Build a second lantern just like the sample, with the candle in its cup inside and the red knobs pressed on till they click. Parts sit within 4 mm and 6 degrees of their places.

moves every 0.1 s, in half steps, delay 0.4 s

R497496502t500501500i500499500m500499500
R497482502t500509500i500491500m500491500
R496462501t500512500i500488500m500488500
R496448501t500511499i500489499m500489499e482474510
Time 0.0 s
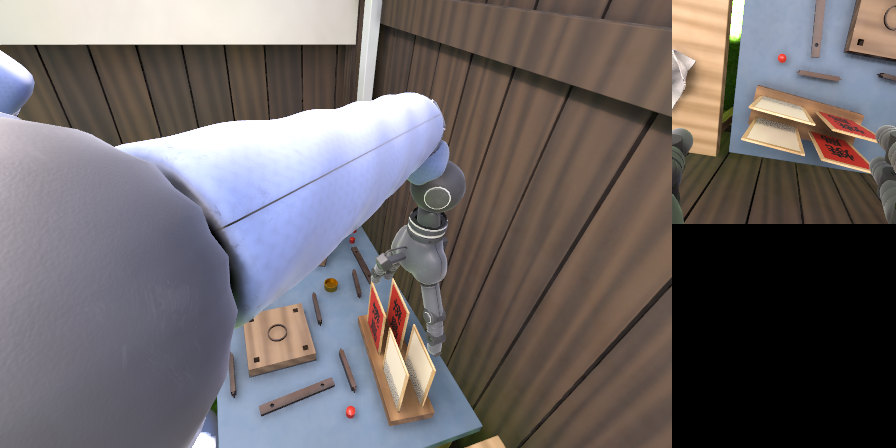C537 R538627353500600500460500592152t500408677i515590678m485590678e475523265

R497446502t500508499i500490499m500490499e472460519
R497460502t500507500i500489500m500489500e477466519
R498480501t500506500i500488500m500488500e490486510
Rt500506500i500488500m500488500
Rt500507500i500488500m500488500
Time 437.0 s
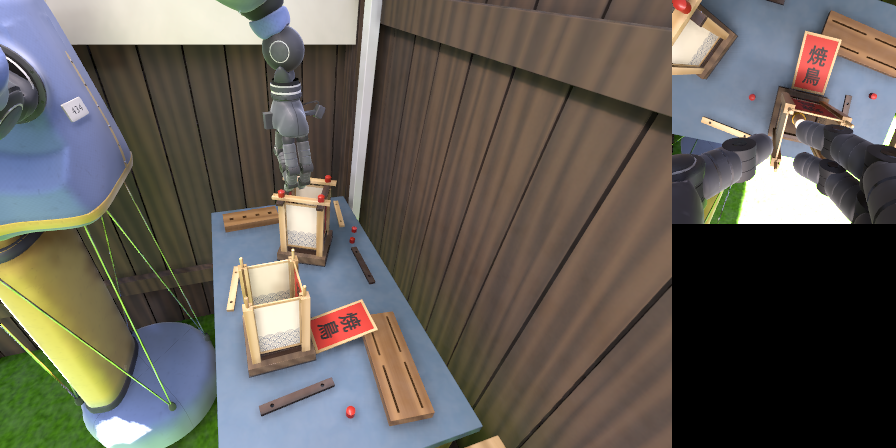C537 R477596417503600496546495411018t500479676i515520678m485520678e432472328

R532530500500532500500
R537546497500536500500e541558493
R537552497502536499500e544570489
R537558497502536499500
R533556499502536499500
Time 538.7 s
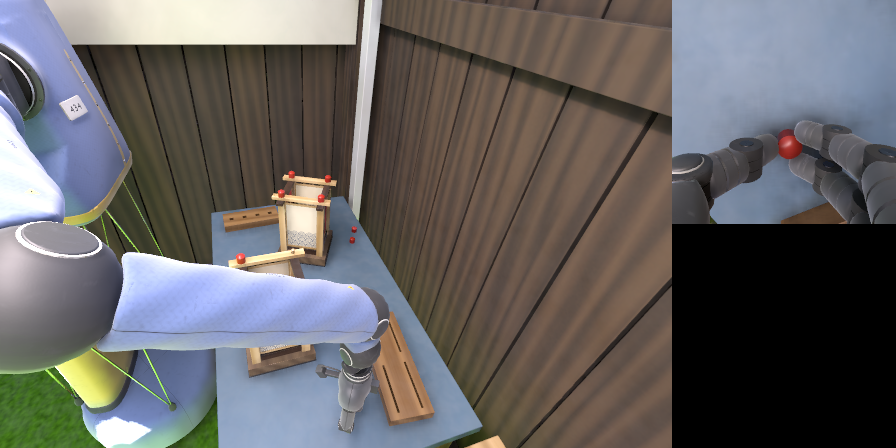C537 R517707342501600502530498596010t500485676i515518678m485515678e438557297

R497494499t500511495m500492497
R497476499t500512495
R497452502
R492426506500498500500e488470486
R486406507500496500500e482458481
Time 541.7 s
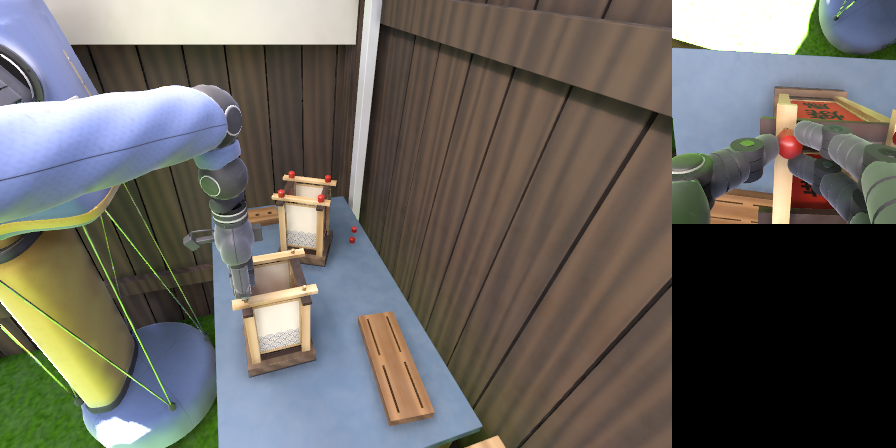C537 R456636369500600501471499596008t500485676i515518678m485514677e408531276

hold
R499498503
hold
hold
hold
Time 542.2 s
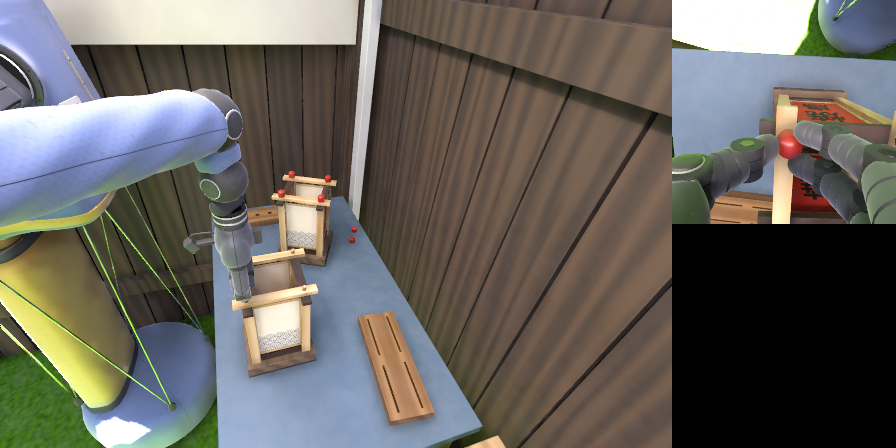C537 R456636369500600502471498596008t500485676i515518678m485514677e407531275

R498500501
R502504499
R502506499
R498504501m500493498
R497502502
R497502502
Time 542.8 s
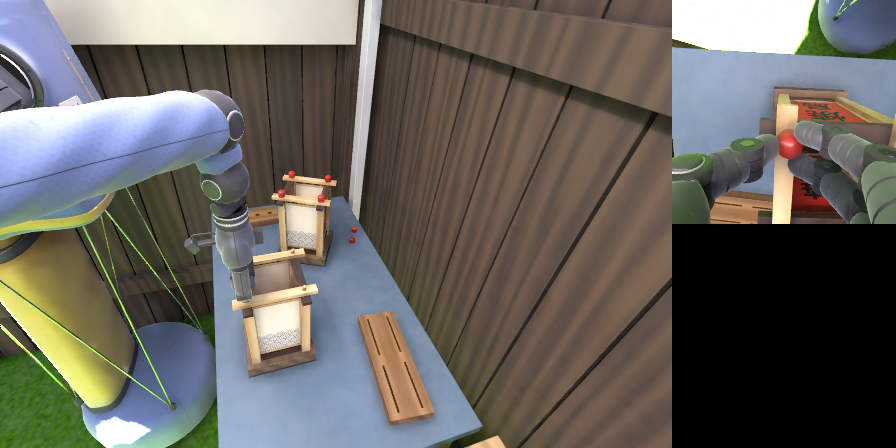C537 R456637369500600502471498596008t500485676i515518678m485514677e408531276

R497504502
R497504502
R498504501
R498504501
R498506501
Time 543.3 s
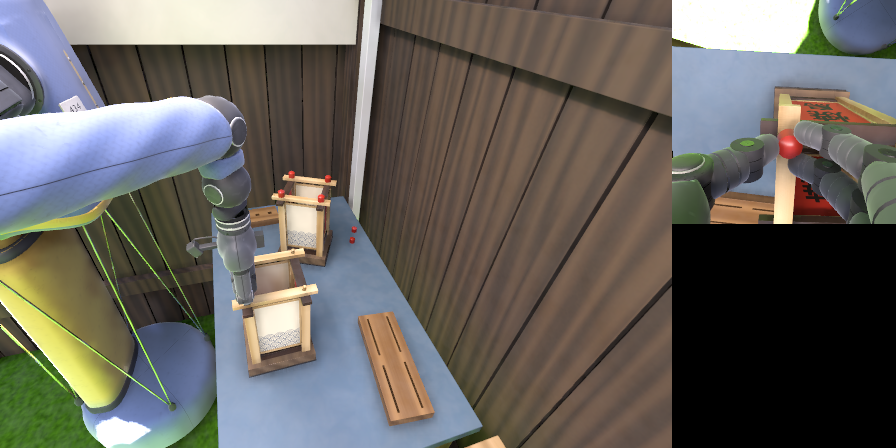C537 R457638369500600502471498596008t500485676i515518678m485515677e408532276

R497506502
R497504502
R497496502
hold
hold
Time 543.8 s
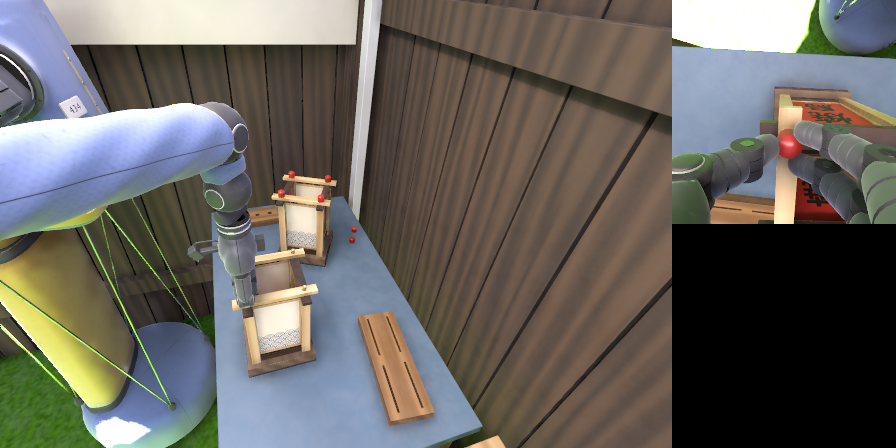C537 R457641369500600502471498596008t500485676i515518677m485514677e408533276

hold
hold
hold
R497500502t500515494i500485494m500491497
R497502502t500524488i500478490m500483493
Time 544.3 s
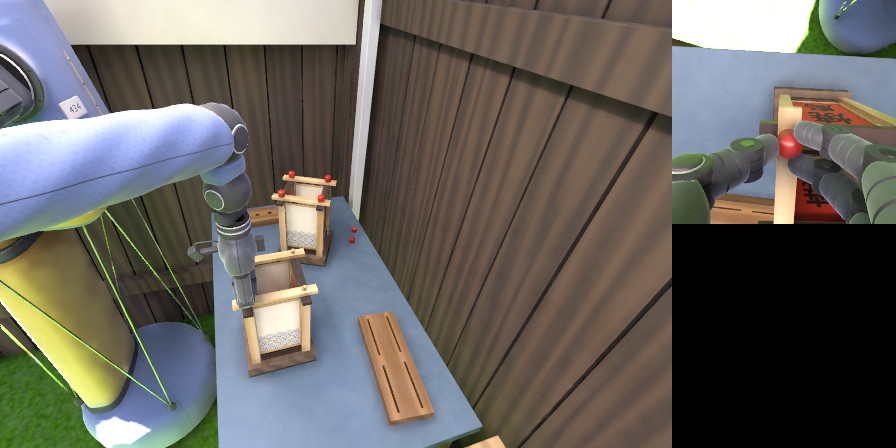C537 R457641369500600502471498596008t500485676i515518677m485514677e408533276

R498506501t500528485i500475488m500480491
R498508501i500475488
R497510502
R497514502i500475489
R497516502
Rt500528485i500477491m500480491
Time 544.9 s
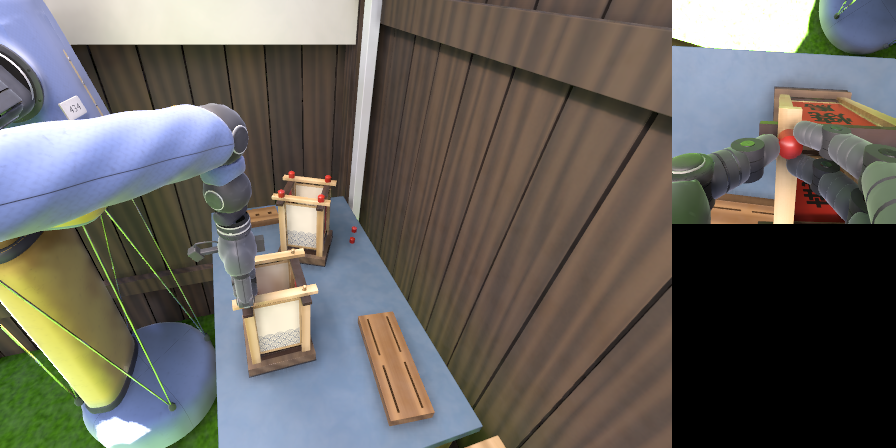C537 R457641369500600502471498596007t500486676i515517677m485513677e408533276

R498512501
R498508501500500500500
R497502502
R497496502
R497494502
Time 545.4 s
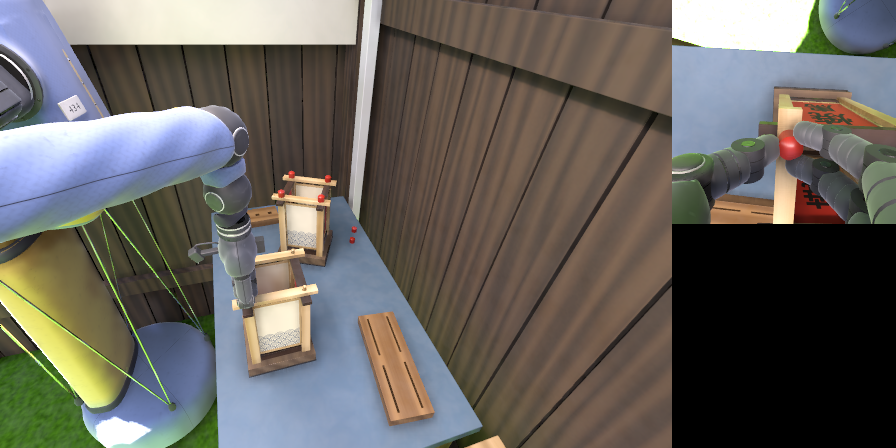C537 R457642369500600502471498596006t500486675i515517676m485512676e408533276

hold
hold
hold
hold
R497494502
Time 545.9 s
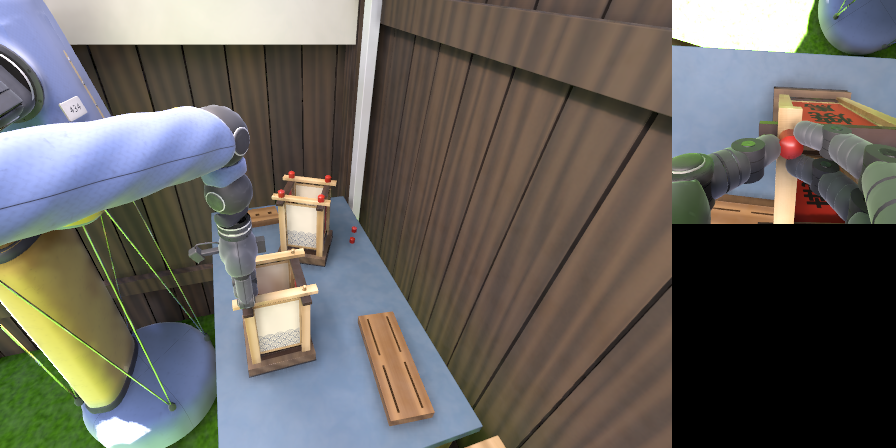C537 R457641369499600502471498596006t500486675i515518677m485513677e408533276

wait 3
Rt500515494i500488496m500489496
Rt500501500i500499500m500499500
Rt500499500i500501500m500501500
Rt500498500i500503500m500503500
Rt500497499i500503499m500504499
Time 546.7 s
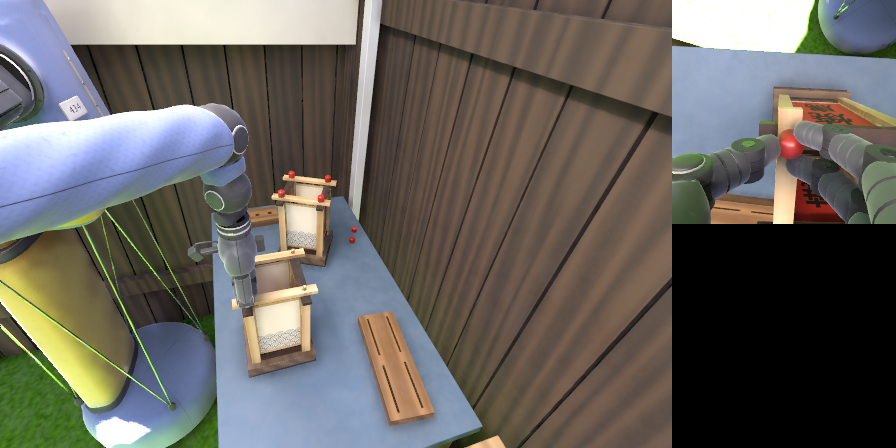C537 R457641369500600502471498596006t500486675i515518677m485513677e408533276

Rt500493500i500505500m500507500
Rt500492500i500506500m500508500
Ri500503501m500506501
Ri500499501m500503501
hold
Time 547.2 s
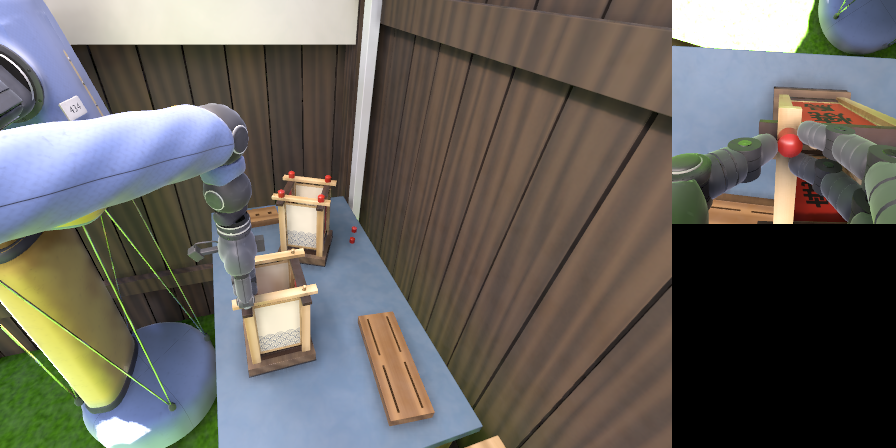C537 R457641369500600502471498596013t500483676i515521678m485516677e408533276

Ri500498500
hold
hold
hold
hold
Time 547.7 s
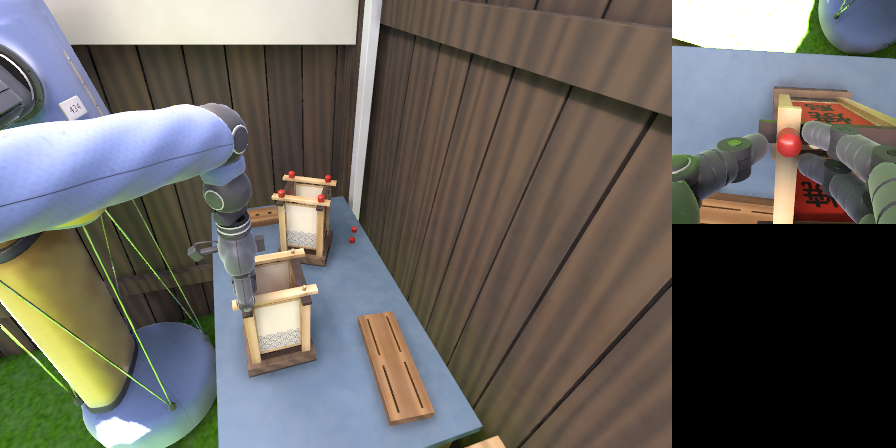C537 R457641369500600502471498596026t500475676i515524678m485523678e408533276

R497498502
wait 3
R497476502t500497500i500503500m500503500
R498452504
R508434521500498500500
R518428543e531454527
R533440572
R544460591498498501500
R549476598
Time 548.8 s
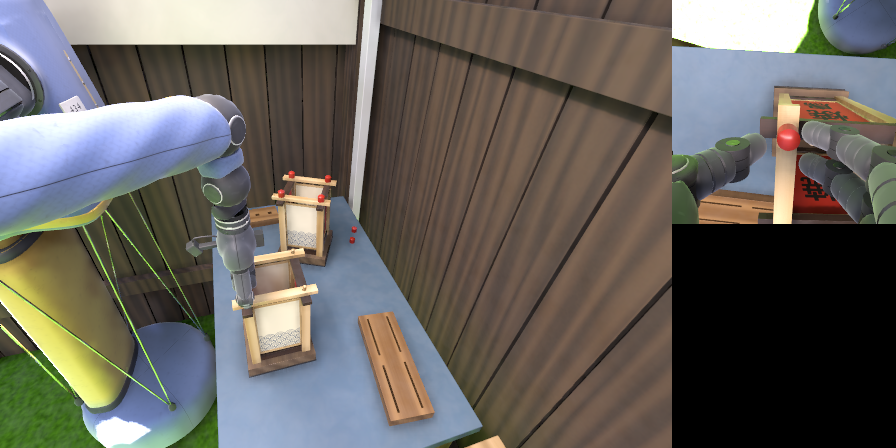C537 R457636369500600502471498596030t500473676i515525678m485525678e407532275

R548482601500498500500e579458574
R546486597502498499500e573466576
R545488600502498499500e567456582
R547492599502498499500e561448591
R548494601502496499500e557460589
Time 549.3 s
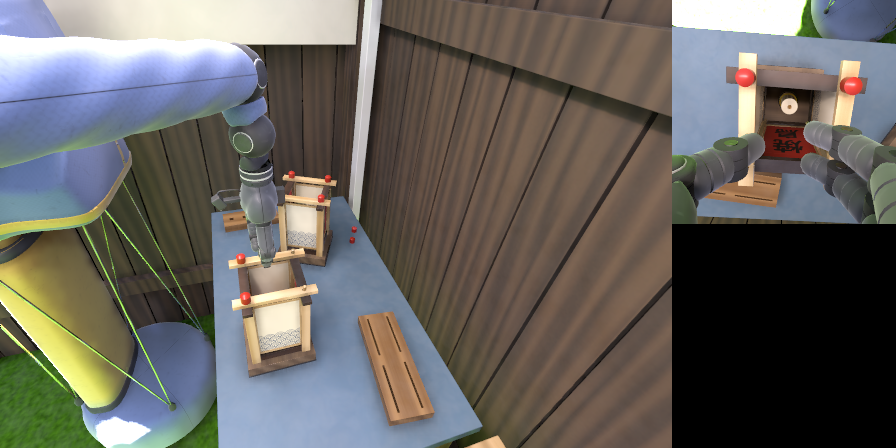C537 R467623389499600501470499595032t500472676i515526678m485526678e426518291

R548498601e558484587
R547502599502498499500e557496585
R549502598502498499500e553498587
R547504599502498499500e550502589
R547506599e546506590
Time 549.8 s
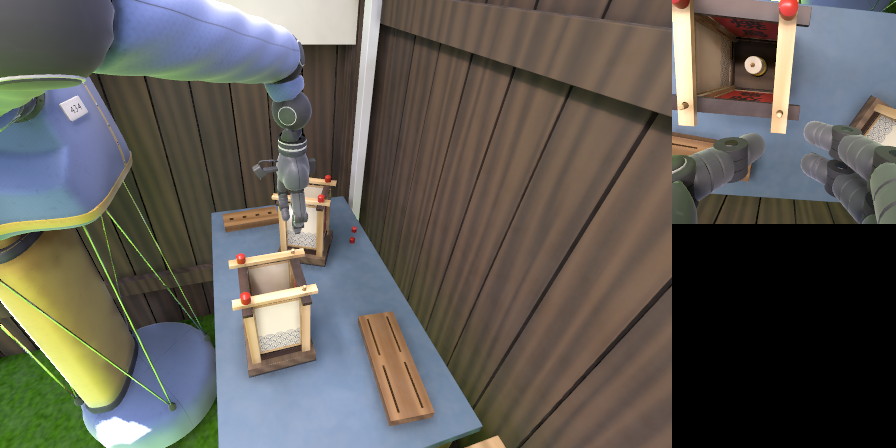C537 R480621416499600501467499594032t500472676i515526678m485526678e446504318

R547508599501498497500e542510592
R547510599501496497500e540512592
R547514599e536516594
R547516596502498499500e533520594
R547520596502498499500e530524596
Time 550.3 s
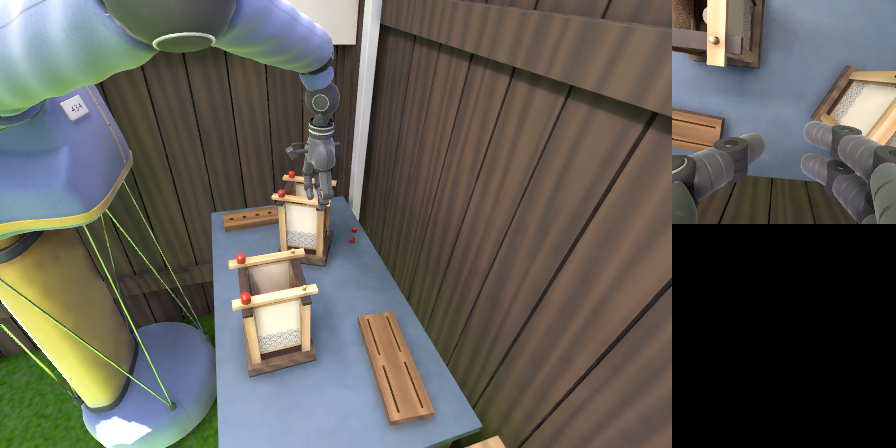C537 R494623443498600501466498594032t500472676i515526678m485526678e461503345

R546524595e527526598
R545530596501498497500e524532601
R545534593501496497500e520536598
R543542590e517542598
R541552584502498496500e516556593
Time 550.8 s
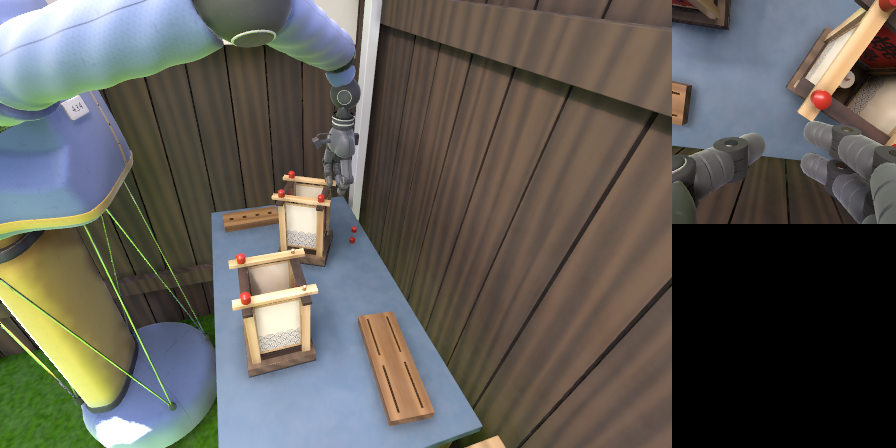C537 R508628469498600501463498593032t500472676i515526678m485526678e470506373

R538564576e515570585
R529580555501498497500e513578571
R517594535e511580551
R506606515e509578528
R499608503e509578516
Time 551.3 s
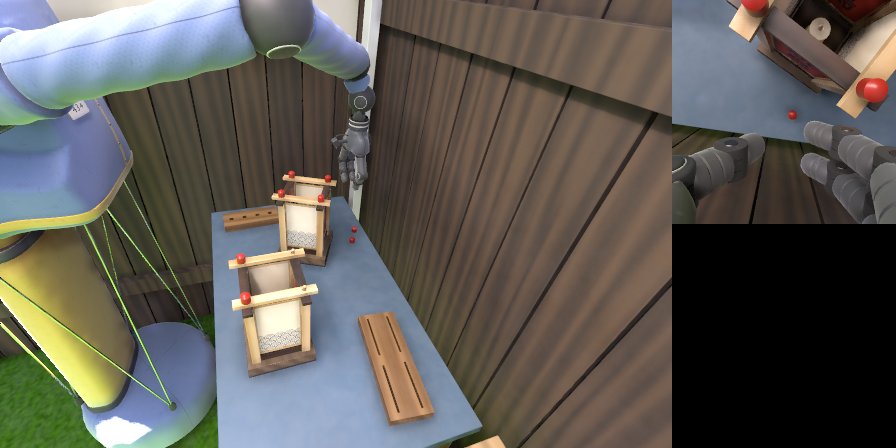C537 R520639494498600501461498592032t500472676i515526678m485526678e475516401

R498610497e506576513
R498610497
R496608498
R499604498
R499586498
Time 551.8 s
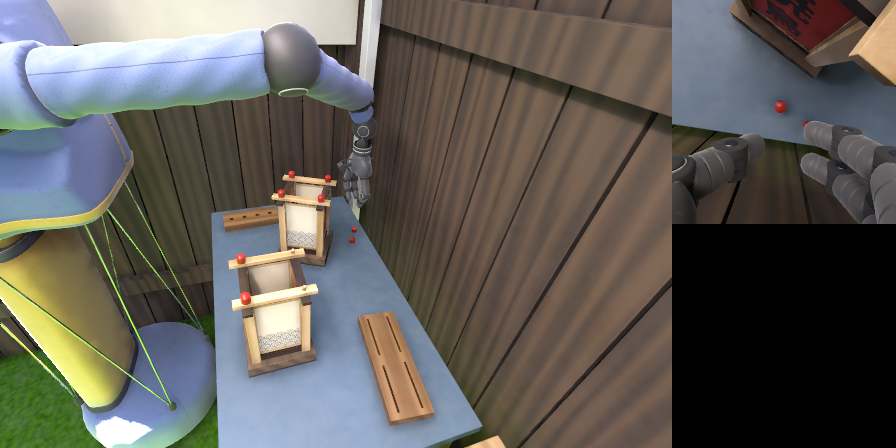C537 R525665504498600501460498592032t500472676i515526678m485526678e478535414

R498558497e499546516
R498528497e497520509
hold
hold
hold
